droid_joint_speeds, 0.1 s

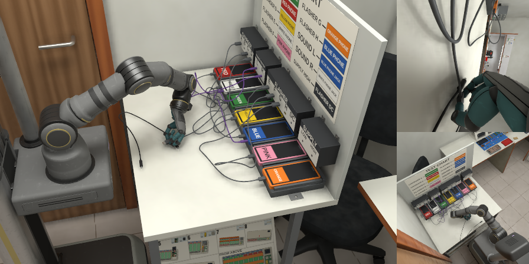R joints -1 57 37 86 131 -107 -67, 373 82 809, -69 -19 -69, 26 -96 0, 5, tips 15 27 90, 15 51 92, 6 37 55. Torso joints 485. Base. Camera 256 -980 1760, 16 74 -65, 98 -22 -1

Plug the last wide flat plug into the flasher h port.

[0.04, -0.18, 0.06, 0.03, 0.06, -0.12, -0.07, 1.00, -0.009, -0.040, 0.021, -0.013, 0.035, 0.025, 0.000, 0.000, -0.013, 0.000, 0.000, 0.000, 0.00]
